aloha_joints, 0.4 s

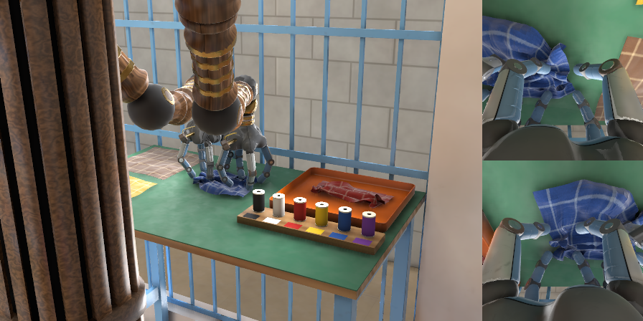R joints -35 34 15 57 -9 -90 -23, 704 79 1, 0 0 -100, 70 72 0, 74, tips 0 -46 178, 48 0 178, 0 47 179, -47 0 178. L joints -42 35 68 76 -32 -90 -67, 707 227 0, 1 0 -100, -71 70 -1, 71, tips 0 43 179, 46 0 179, 0 -48 179, -47 0 179. Torso joints 515. Base. Camera -643 -751 618, 80 50 -33, 52 -85 -2
[-0.725, 0.615, 1.183, 1.325, -0.558, -1.571, -1.165, 0.36, 0.000, 0.043, 0.179, 0.046, 0.000, 0.179, 0.000, -0.048, 0.179, -0.047, 0.000, 0.179, -0.615, 0.597, 0.267, 0.997, -0.149, -1.570, -0.406, 0.38, 0.000, -0.046, 0.178, 0.048, 0.000, 0.178, 0.000, 0.047, 0.179, -0.047, 0.000, 0.178, 0.515, 0.000, 0.000, 0.000]

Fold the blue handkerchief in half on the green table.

[-0.725, 0.614, 1.183, 1.326, -0.558, -1.571, -1.165, 0.41, 0.000, 0.050, 0.178, 0.050, 0.000, 0.179, 0.000, -0.051, 0.179, -0.050, 0.000, 0.179, -0.615, 0.597, 0.267, 0.997, -0.149, -1.569, -0.406, 0.41, 0.000, -0.050, 0.178, 0.051, 0.000, 0.179, 0.000, 0.050, 0.179, -0.050, 0.000, 0.178, 0.515, 0.000, 0.000, 0.000]
